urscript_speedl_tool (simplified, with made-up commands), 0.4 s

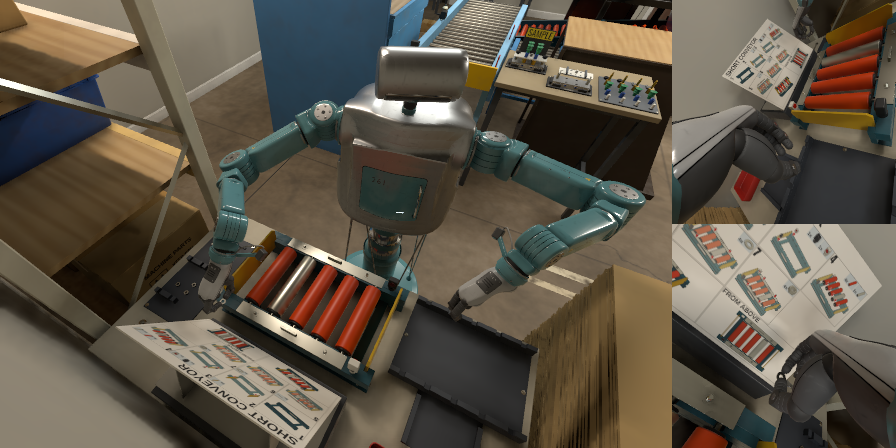R -289 776 393, -3 100 0, -52 -2 -85, 3, tips 18 33 106, 18 59 107, 6 44 69. L 304 694 340, -1 100 0, 89 1 45, 20, tips 15 -29 125, 21 -64 125, 4 -64 125. Base. Camera 941, 1 76 65, 100 -1 0

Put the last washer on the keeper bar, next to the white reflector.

right: speedl(in_tool([0.233, -0.048, 0.043, 0.01, 0.00, -0.05]), a=5)
right: rq_move(251)
right: set_thumb([0.000, 0.000, 0.000])
right: set_index([0.000, 0.000, 0.000])
right: set_middle([0.000, 0.000, 0.000])
left: speedl(in_tool([0.000, 0.000, 0.000, 0.00, 0.00, 0.00]), a=5)
left: rq_move(202)
left: set_thumb([0.000, 0.000, 0.000])
left: set_index([0.000, 0.000, 0.000])
left: set_middle([0.000, 0.000, 0.000])
set_base([0.000, 0.000, 0.000])
